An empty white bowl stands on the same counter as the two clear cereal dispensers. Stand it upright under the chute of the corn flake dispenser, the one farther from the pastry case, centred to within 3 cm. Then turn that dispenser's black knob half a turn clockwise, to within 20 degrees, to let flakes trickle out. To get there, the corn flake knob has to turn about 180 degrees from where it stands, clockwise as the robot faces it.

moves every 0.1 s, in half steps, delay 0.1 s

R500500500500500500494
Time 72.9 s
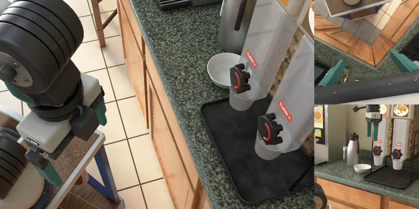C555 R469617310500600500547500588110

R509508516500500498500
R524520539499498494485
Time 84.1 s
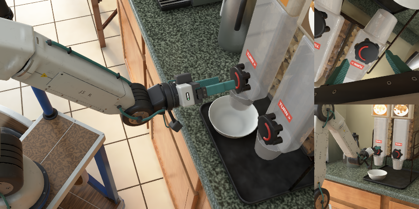C555 R545658379596500529479569569089

R533500510500498500466
R521500506
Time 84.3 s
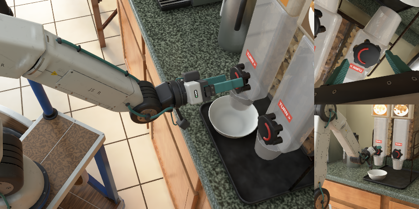C555 R549658381596500529479569569089

R508500501
R502500502
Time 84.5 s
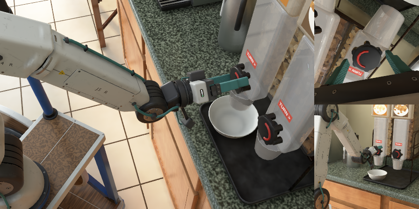C555 R551658381596500530479569569089

hold
hold
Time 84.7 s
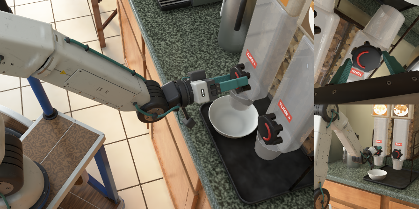C555 R551658381596500529479569569075

R500498500506500501500
R500498500535500510500
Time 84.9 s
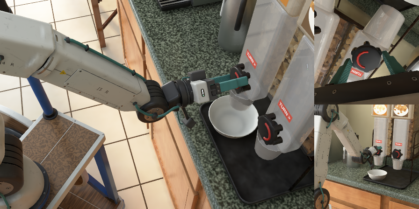C555 R551658381596500529479569569075

R500498500570500520500
R500498500591500528500
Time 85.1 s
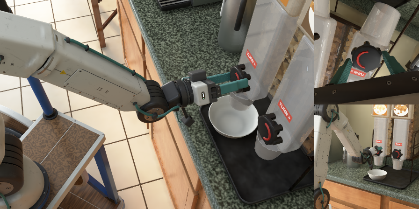C555 R551658381596500529475554580075

R500498500600500530500
R500498500602500530500
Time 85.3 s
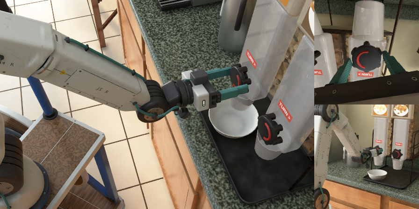C555 R551658381596500529471509595075

R500498500600500530500
R500498500591500528500
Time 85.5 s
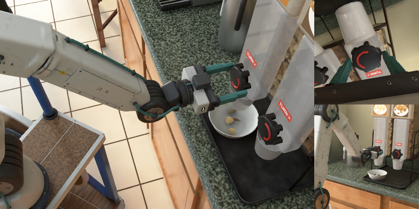C555 R551658381596500529471478593075

R500498500573500523500
R500498500550500515500
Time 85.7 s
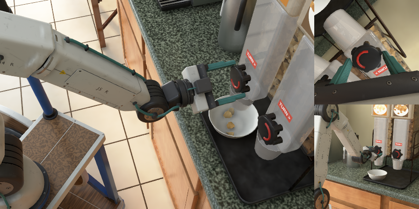C555 R551658381596500529476442578075

R500498500531500507514
R500498500516500503500
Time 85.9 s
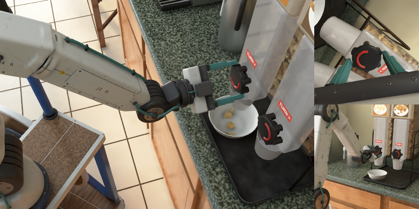C555 R551658381596500529478434572075

hold
R500498502500500500500
